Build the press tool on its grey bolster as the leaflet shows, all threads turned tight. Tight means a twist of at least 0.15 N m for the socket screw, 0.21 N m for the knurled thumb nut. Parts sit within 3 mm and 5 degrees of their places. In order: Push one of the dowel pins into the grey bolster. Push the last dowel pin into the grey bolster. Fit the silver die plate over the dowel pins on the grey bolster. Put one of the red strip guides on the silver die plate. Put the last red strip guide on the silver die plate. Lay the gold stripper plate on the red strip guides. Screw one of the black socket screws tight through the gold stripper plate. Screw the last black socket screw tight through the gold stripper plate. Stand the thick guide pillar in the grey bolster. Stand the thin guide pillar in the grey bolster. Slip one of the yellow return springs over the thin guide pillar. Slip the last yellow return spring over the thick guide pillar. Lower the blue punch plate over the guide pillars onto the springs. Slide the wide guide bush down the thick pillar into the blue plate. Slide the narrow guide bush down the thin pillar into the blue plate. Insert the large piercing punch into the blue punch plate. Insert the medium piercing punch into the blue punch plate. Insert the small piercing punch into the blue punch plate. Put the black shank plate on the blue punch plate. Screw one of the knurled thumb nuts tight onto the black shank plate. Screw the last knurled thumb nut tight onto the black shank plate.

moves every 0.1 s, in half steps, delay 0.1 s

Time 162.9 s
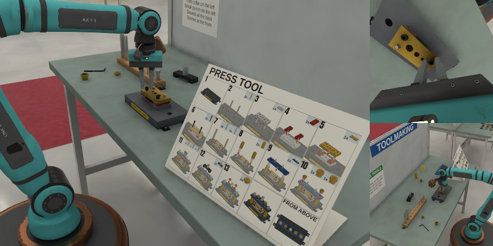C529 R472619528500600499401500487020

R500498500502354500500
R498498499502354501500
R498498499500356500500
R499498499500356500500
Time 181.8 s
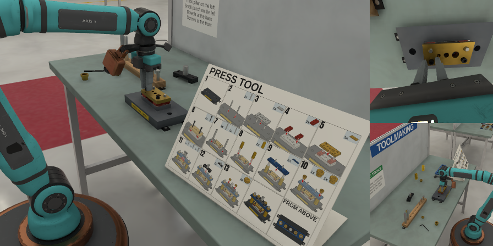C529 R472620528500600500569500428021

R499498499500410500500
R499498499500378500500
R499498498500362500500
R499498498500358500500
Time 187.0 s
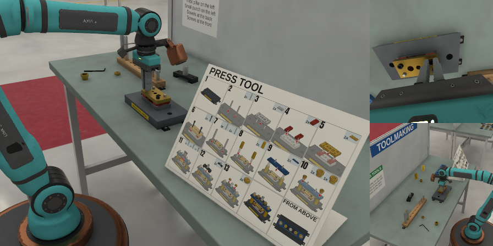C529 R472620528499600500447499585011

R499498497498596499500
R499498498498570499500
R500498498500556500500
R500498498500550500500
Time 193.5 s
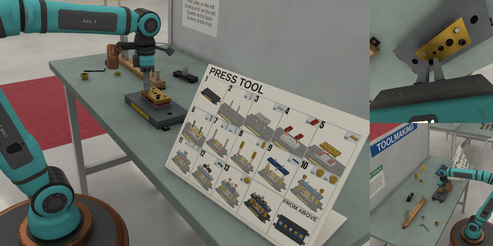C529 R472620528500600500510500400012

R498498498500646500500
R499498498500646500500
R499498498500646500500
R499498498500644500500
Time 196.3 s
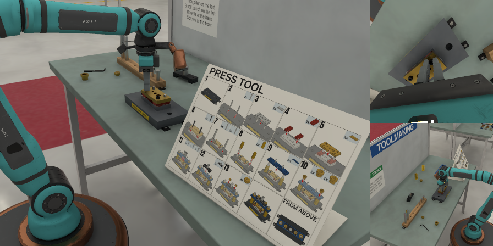C529 R472620528500600500493500600011

R498496498500546500500
R498496498500538500500
R498496498500530500500
R498498498500500500500
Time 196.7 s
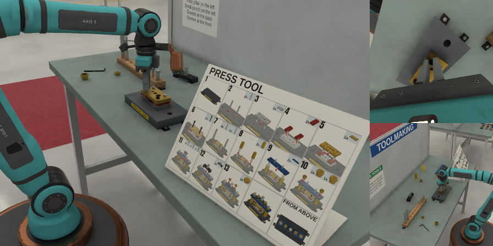C529 R471620528500600500515500599011

hold
hold
hold
R500498498
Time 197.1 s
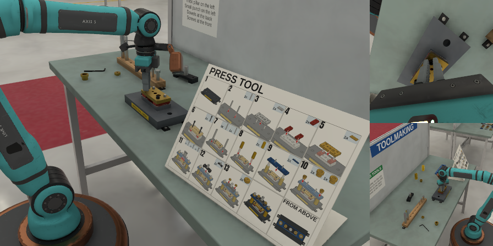C529 R471620528500600500516500599011

hold
R500498498500508500500
R500496498500520500500
R500496498498532500500
R500496498498540500500
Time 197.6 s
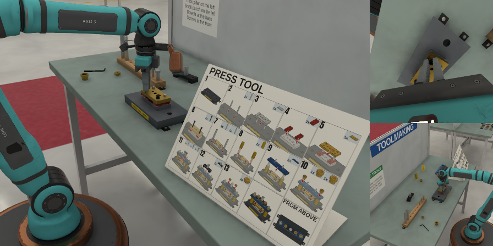C529 R471620528500600500518500598011

R500496498498542500500
R499496498500542500500
R499496498500542500500
R499496498500542500500
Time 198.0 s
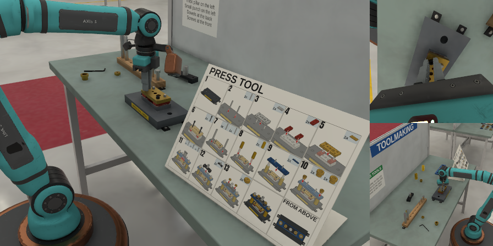C529 R472620528500600500538500592012

R499496498500534500500
R499496498500522500500
hold
hold
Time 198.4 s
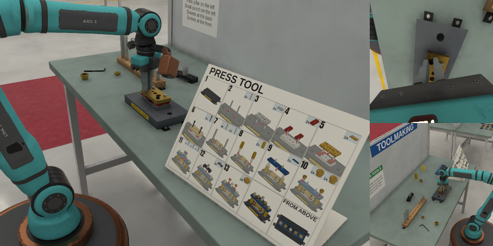C529 R472620528500600500555500584012

hold
hold
R499496498500502500510
R499496498500502500508
hold
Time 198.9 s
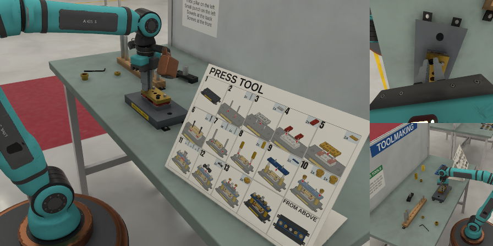C529 R472620528500600500556500583018

hold
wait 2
R499486498
R499474498
R501464494500496500500
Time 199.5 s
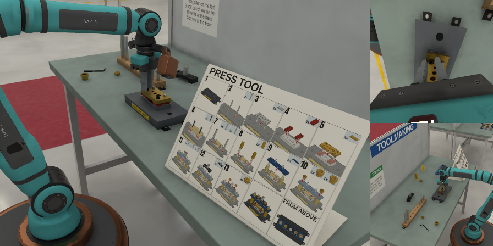C529 R472620528499600500557500582020

R505462487500490500500
R517470469500476500500
R532478450500462500500
R544488431500448500500
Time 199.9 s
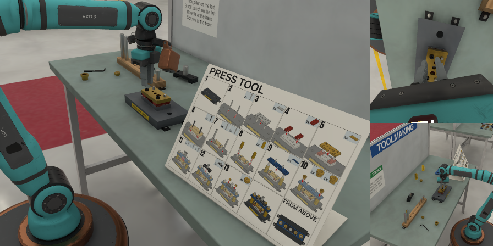C529 R473614527500600500553500585020

R550496421499440498500
R544506428499446498500
R533514444499458498500
R518522466
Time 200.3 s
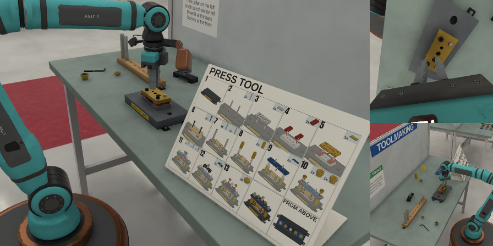C529 R480613516500600500526500597020

R509526484500488500500
R503528493
R500526498
R498518498
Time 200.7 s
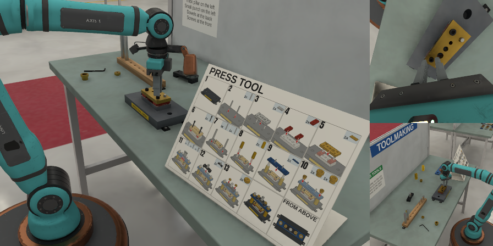C529 R483618512500600500515500599020

hold
hold
hold
hold
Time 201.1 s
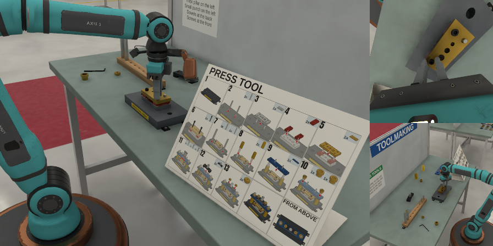C529 R483620512500600500515500599020

R500498498500500498480
hold
hold
R500498498
hold
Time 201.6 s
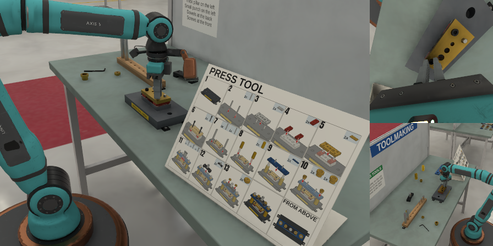C529 R483620512500600500515500599012

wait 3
R500498498500516500500
R500498498500530500500
R500498498500544500500
R498498498500548500500
R498498499500550500500
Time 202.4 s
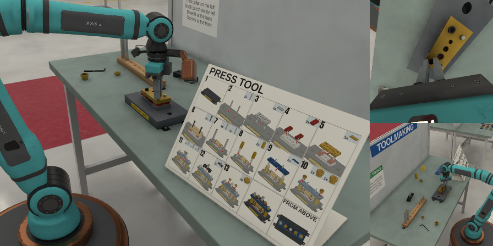C529 R483620512500600500527500596012

R497498499500550500500
R499498498500550500500
R499498498500550500500
R499498498500550500500
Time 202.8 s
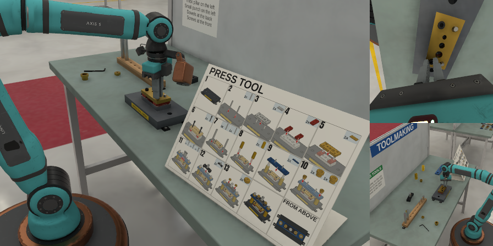C529 R483620512500600500553500585011

R499498498500550500500
R499498498500488500500
hold
hold
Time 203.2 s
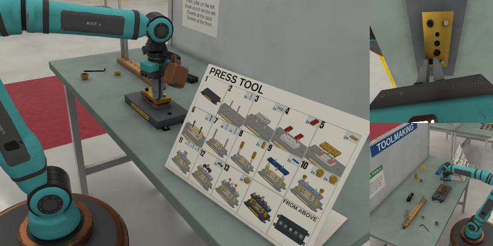C529 R483620512500600500569500572011

hold
hold
R497498500500510500500
R497498500500522500500
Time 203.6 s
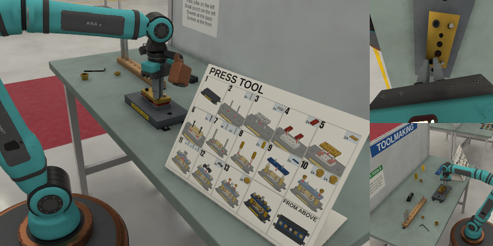C529 R483620512500600500560500580011

R497498500500534500500
R497498500500540500500
R497498500500542500500
R499498499500542500500
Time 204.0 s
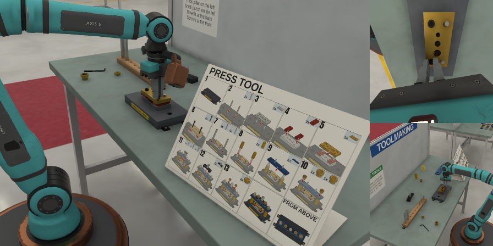C529 R483620512500600500571500571011

R499498499500542500500
R498498499500540500500
R498498499500530500500
hold
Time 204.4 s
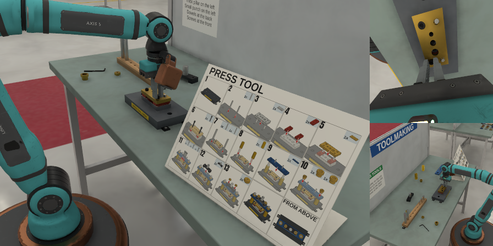C529 R483620512500600500585500553012

hold
hold
hold
R499498497500502500510
